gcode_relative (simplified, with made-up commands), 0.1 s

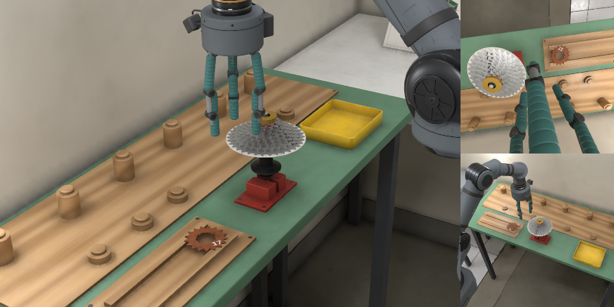R 620 -76 191, 0 0 -100, -58 81 0, 64. Base. Camera -37 899 775, 50 -72 -48, -83 -55 -3

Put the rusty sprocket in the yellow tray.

G91 G1 X0.1 Y20.5 Z-8.9 A0.0 B0.0 C2.9 S70.2
